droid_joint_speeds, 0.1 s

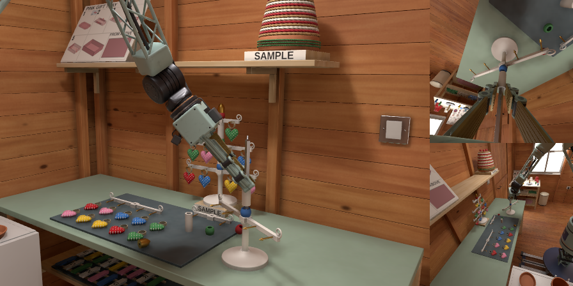R joints 2 32 117 -79 34 130, 800 -212 229, 32 -57 -76, 88 47 2, 22. Torso joints 157. Base. Camera -80 -737 510, 80 57 -17, 58 -81 1

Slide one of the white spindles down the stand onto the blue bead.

[0.00, 0.04, -0.06, 0.13, 0.03, -0.13, 0.80, 0.000, 0.000, 0.000, 0.00]
